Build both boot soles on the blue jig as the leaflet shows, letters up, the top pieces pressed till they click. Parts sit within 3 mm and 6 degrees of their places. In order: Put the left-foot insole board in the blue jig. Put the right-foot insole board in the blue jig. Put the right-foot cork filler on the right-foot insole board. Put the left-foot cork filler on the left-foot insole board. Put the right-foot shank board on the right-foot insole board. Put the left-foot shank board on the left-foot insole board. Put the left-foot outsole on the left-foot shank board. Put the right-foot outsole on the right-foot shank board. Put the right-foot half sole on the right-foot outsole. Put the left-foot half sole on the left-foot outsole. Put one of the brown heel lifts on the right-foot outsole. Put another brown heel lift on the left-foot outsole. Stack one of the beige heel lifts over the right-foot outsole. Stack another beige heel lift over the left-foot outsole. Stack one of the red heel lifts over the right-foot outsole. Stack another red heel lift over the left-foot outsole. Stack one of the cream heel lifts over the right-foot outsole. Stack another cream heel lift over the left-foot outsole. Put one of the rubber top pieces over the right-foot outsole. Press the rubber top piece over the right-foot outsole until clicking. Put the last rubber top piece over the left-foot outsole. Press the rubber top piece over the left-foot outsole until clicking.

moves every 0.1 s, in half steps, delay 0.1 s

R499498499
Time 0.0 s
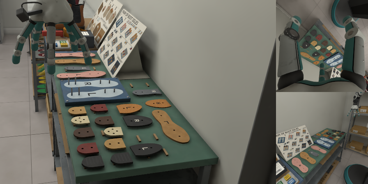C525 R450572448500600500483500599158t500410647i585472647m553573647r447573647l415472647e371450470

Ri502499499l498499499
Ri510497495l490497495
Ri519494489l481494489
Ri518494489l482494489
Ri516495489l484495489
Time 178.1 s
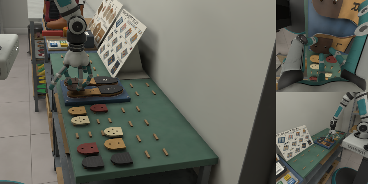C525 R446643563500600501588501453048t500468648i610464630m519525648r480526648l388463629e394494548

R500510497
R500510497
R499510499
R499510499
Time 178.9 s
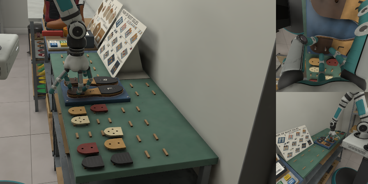C525 R446647564499600501588501453048t500468648i610464630m519525648r480526648l388463629e398496549

R500500497t500503499m499499499r502499499
Rt500501500i501500500m499500500r501500500
Rt500499500i500501500m500501500r500501500
R499498499i499500500m501501500r499501500
R499496499t500498500r499501500
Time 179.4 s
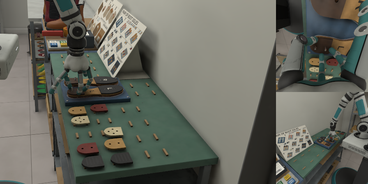C525 R446647564500600501588501453049t500467648i610465630m518525648r480526648l388463629e398496549

R497492497t500498500m501502500r499502500
R499484496t500497499i502499499m503504499r498503499l499500500
R499474493500496500500t500495499i501500500m504506499r497505499
R503470477500476500500t500493499i504499498m505508499r496507499
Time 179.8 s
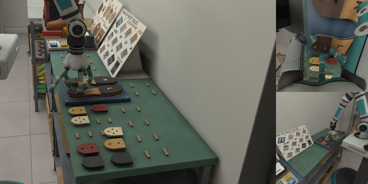C525 R446645563500600501588501453054t500465648i609465631m520527647r478528647l387463629e396496548

R507470462500454500500
R509478450500438500500i503499498r499503500
R509488448500430497500m501501500
R509496450499426499500
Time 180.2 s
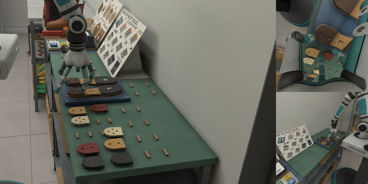C525 R448640555500600501599501487068t500458647i612464629m525534647r475534647l387463629e392493545

R509498453499426499500
R509500453499426499500
R508502452499426499500
R508504452499426499500
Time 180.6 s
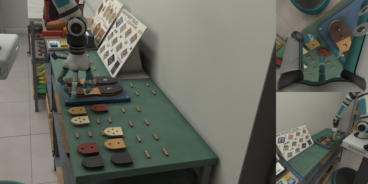C525 R450640547500600501594500534068t500458647i613464629m525534647r475534647l387463629e392493541

R508508452497428500500
R508516455497434500500
R507524462500442500500
R503524475500460500500
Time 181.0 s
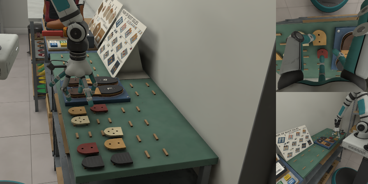C525 R452643536500600500560500580068t500458647i613464629m525534647r475534647l387463629e395495538

R501518487499478499500
R499510496499490499500
hold
hold
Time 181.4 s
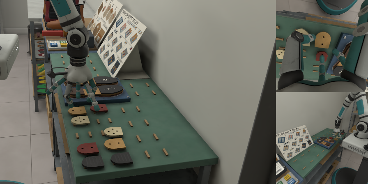C525 R452646533500600500547500588068t500458647i613464629m525534647r475534647l387463629e400496536

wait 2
R499506499
R499514499
R499522499
R497526500
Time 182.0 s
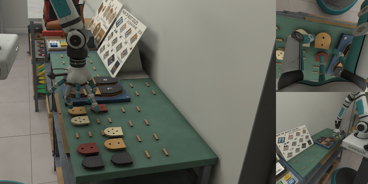C525 R452648533500600500547500588068t500458647i613464629m525534647r475534647l387463629e401497536

R497526500
R499522499
R499514499
R499508499
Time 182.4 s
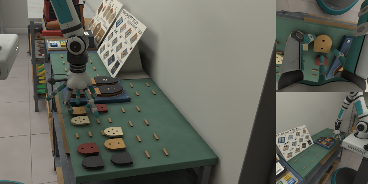C525 R452653533500600500547500588068t500458647i613464629m525534647r475534647l387463629e406500536

hold
hold
hold
Rt500513500i499500500m492489500r508489500l501500500
hold
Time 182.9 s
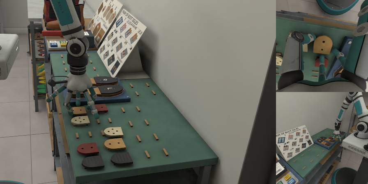C525 R452655533500600500547500588068t500458647i613464629m525534647r475534647l387463629e407501536

Ri499500500
Rt500507499m494493499r504494500
Rt500507498m493491497r505493498
Rt500510497m491489496r507491497
Rt500512496m490487494r509489496
Rt500514494m488485492r511488494
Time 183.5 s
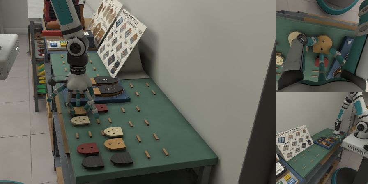C525 R452654534500600500547500588047t500469648i611464630m519525648r481525648l388463629e407500536

Rt500517492m487484490r513487492
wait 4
R497498497
R497496497
R499492499
R497488500
R497484500
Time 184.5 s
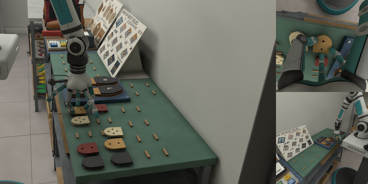C525 R452653533500600500547500588047t500468648i611464630m519525648r481525648l388463629e406500536

R497478500
R497470503
R496456516
R489446531
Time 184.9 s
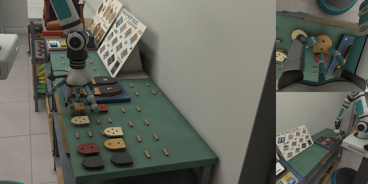C525 R452648534500600500547500588047t500468648i611464630m519525648r481525648l388463629e402498537

R482446558
R477454581
R474470598
R473482605
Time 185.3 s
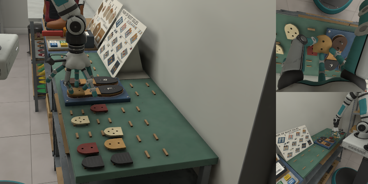C525 R449638548501600499547500588047t500468648i611464630m519525648r481525648l388463629e390493541

R470492608
R470498608
R471500604
R473500596
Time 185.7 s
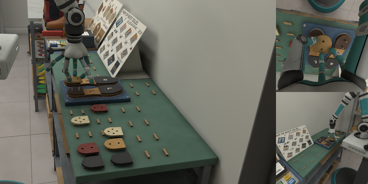C525 R443636571501600499547501588047t500468648i611464630m519525648r481525648l388463629e386492548

R478502582
R482506564
R488512541
R493512521
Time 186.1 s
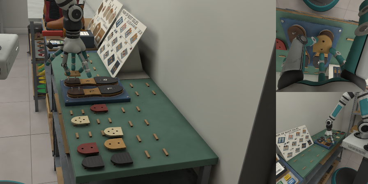C525 R439637588500600499547501588047t500468648i611464630m519525648r481525648l388463629e387493554

R496508507
hold
hold
hold
hold
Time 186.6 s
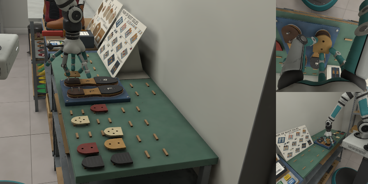C525 R438639590500600500547500588047t500468648i611464630m519525648r481525648l388463629e388494556

R500502497
R500506497500498500500
R499508499499496499500
R499508499
R497508497
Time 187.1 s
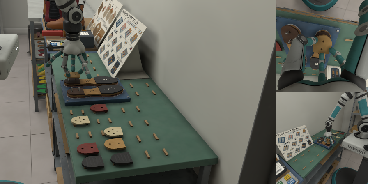C525 R438640590501600499546500589047t500468648i611464630m519525648r481525648l388463629e389494557

R497508497
R499506499
R499508499
R500508497
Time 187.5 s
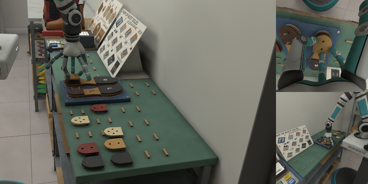C525 R438642590501600499545501589047t500468648i611464630m519525648r481525648l388463629e390495558

R499510496
R499510499
R499510499
R499508499
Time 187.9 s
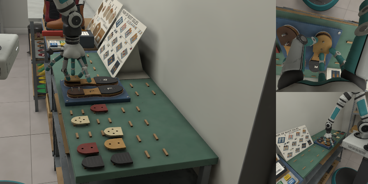C525 R438645590501600499545500589047t500468648i611464630m519525648r481525648l388463629e392496559

hold
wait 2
Rt500502499m499499499r502499499
Rt500501500m500499500r501500500
Rt500499500m500501500r500501500
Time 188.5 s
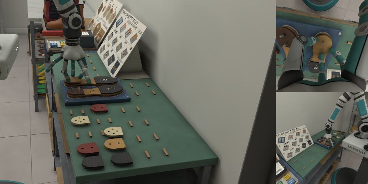C525 R438646590501600499545500589047t500468648i611464630m519525648r481525648l388463629e393496560

Rm500501500r499501500
R500496497t500498500m501501500
R500492497t500498500m501502500r498502500
R499482496t500496499i501500500m502503499r498503499
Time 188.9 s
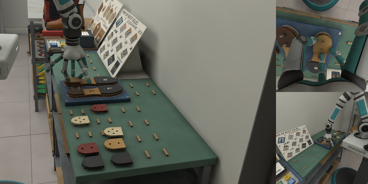C525 R438646590501600499545500589048t500467648i611464630m519526648r481525648l388463629e393496560

R501472490t500494499m503505499r497505499l499500500
R512468470t500492499m505507499r496507499
R525470449
R536480426
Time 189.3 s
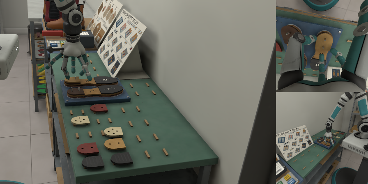C525 R439641587501600499545500589059t500461647i612464629m522530647r478530647l387463629e390494556

R543488410t500499500i501500500r499502500
R547496400
R550498398
R551498396
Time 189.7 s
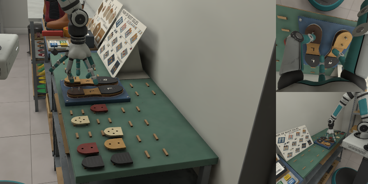C525 R447638572501600500545500589067t500458647i613464629m524534647r476533647l387463629e391493549

R551498396
R551500396
R551500396500502500500
R551500396
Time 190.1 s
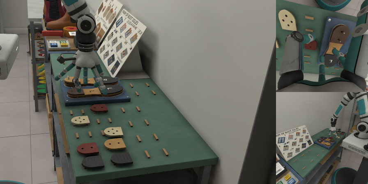C525 R457638551500600500545500589068t500458647i613464629m525534647r476534647l387463629e396495542

R551500396
R548498396
R548498396
R550498398
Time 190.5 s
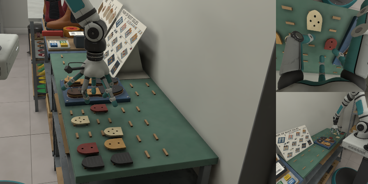C525 R470638526500600501546499589068t500458647i613464629m525534647r476534647l387463629e403498534

R551500396
R550500398
R548502399
R547506403
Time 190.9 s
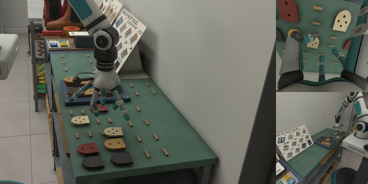C525 R481638504500600501546499589068t500458647i613464629m525534647r476534647l387463629e411504524

R544512409499502501500
R536520426
R526528447
R514528472
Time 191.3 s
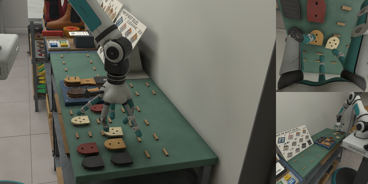C525 R490641485499600501547500588068t500458647i613464629m525534647r476534647l387463629e419513515

R504522487
R499512496
hold
R499498501
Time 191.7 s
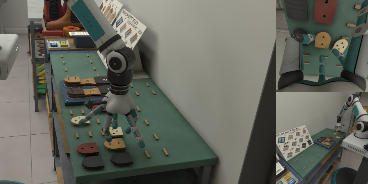C525 R492646480499600500547500588068t500458647i613464629m525534647r476534647l387463629e422517512

hold
hold
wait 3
R497496503
hold
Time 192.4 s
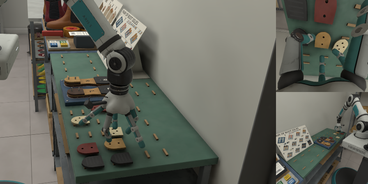C525 R492646480499600500547500588068t500458647i613464629m525534647r476534647l387463629e422517512

hold
hold
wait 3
R499506501
R497516500
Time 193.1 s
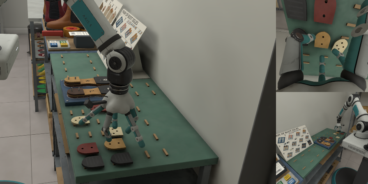C525 R492646481499600500547500588068t500458647i613464629m525534647r476534647l387463629e422517512

R497524500
R499526499
R497524500
R497520500
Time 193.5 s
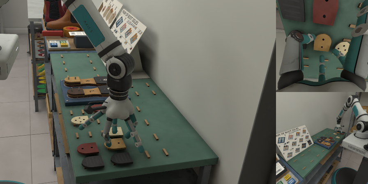C525 R492652481499600500547500588068t500458647i613464629m525534647r476534647l387463629e424519511

R499514501
R499510501
hold
hold
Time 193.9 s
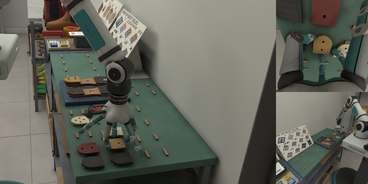C525 R492655481499600500547500588068t500458647i613464629m525534647r476534647l387463629e425521511

hold
Rt500514500i500500499m492489500r508489500l501500500
hold
Ri499500500
Rt500507499m494492499r506492498
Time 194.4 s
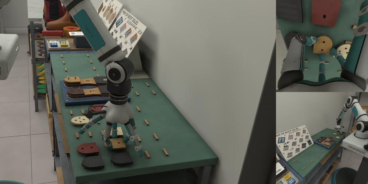C525 R492654481500600500547500588049t500469647i612464629m520527647r481527647l389464630e425521511

Rt500508499m493491498r507491498
Rt500510497m491489496r509490496
Rt500513496m489488495r511488495
Rt500515494m487486492r513487492
Rt500517492m486485491r514487491
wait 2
R497502500
R497498500
R497496500
R497492500
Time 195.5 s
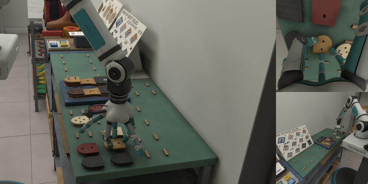C525 R492654481499600500547500588047t500469648i612464629m519525648r481525648l388463629e425521511

R497488500
R497484500
R497478500
R496468504
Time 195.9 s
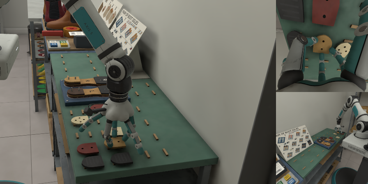C525 R492652481499600500547500588047t500469648i612464629m519525648r481525648l388463629e424520511

R490454516
R482446530
R468446553
R456454574
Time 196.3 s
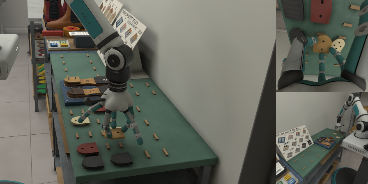C525 R490644484500600500547500588047t500469648i612464629m519525648r481525648l388463629e420514514

R449468590
R446482595
R443492598
R443496598
